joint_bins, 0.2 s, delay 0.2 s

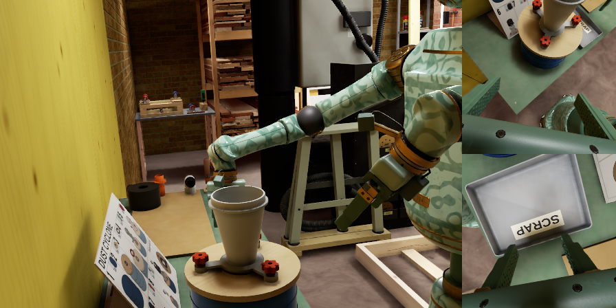R joints 54 38 -55 59 98 -93 -41, 537 -336 933, 3 17 -98, 99 -15 0, 64. L joints 95 75 -98 135 95 -57 25, 393 209 1153, 38 -47 -80, -79 -62 -1, 110. Torso joints 463. Base. Camera 716 859 1436, -16 -96 -24, -98 18 -6

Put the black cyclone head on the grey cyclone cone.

128 128 128 128 128 128 128 148 128 128 128 128 128 128 129 255 128 131 99 130
